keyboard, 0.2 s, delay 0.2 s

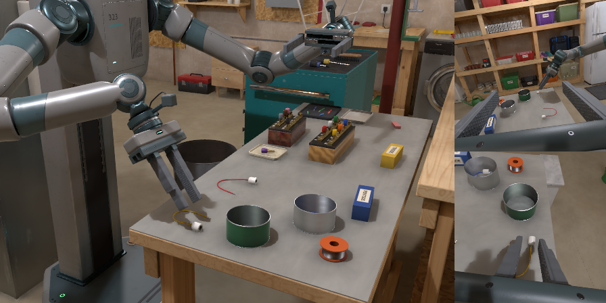R -77 452 871, 50 79 -35, -58 1 -81, 32. L 229 207 1291, -51 12 -85, -86 1 51, 128. Camera 514, 0 37 93, 100 -1 0

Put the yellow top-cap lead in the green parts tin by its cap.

-
